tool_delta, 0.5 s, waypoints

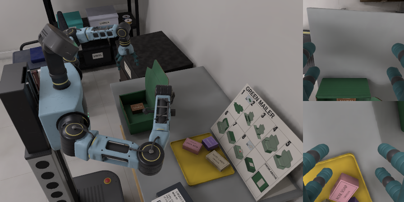R 38 930 852, 0 100 0, 3 0 100, 60, tips 19 -38 131, 19 38 131, -19 38 131, -19 -38 131. L -156 879 1324, 2 100 2, 94 -3 33, 95, tips 18 56 131, 19 -56 131, -19 -56 131, -19 56 131. Base. Camera 1815, -1 66 75, 100 2 0

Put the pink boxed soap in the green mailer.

R370473519500500554501t500500500i500500500m500500500r500500500 L500500500500500500501t500500500i500499500m500499500r500500500 B500500500
